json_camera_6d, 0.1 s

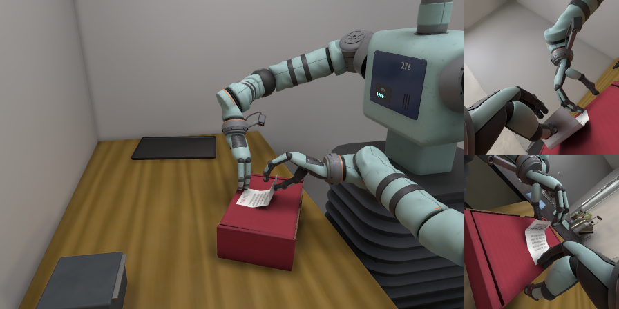R 25 64 817, -1 92 40, 11 40 -91, 41, tips 13 13 105, 18 66 106, 3 66 106. L 89 58 727, -75 59 29, 66 70 27, 22, tips 15 -20 105, 18 -54 105, 3 -55 106. Base. Camera 481, 0 -91 -40
{"right": {"position": [0.025, 0.064, 0.817], "rotation": [0.993, -0.040, 0.107, 0.114, 0.397, -0.911], "gripper": 0.041, "thumb": [0.013, 0.013, 0.105], "index": [0.018, 0.066, 0.106], "middle": [0.003, 0.066, 0.106]}, "left": {"position": [0.089, 0.058, 0.727], "rotation": [0.040, -0.397, 0.917, 0.658, 0.701, 0.275], "gripper": 0.022, "thumb": [0.015, -0.020, 0.105], "index": [0.018, -0.054, 0.105], "middle": [0.003, -0.055, 0.106]}, "base": [0.000, 0.000, 0.000]}

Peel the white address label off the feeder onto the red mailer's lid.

{"right": {"position": [0.027, 0.061, 0.818], "rotation": [0.993, -0.045, 0.107, 0.116, 0.403, -0.908], "gripper": 0.040, "thumb": [0.013, 0.013, 0.105], "index": [0.018, 0.065, 0.106], "middle": [0.004, 0.065, 0.105]}, "left": {"position": [0.080, 0.067, 0.694], "rotation": [0.101, -0.399, 0.911, 0.688, 0.690, 0.226], "gripper": 0.020, "thumb": [0.011, -0.022, 0.104], "index": [0.018, -0.054, 0.105], "middle": [0.004, -0.055, 0.106]}, "base": [0.000, 0.000, 0.000]}
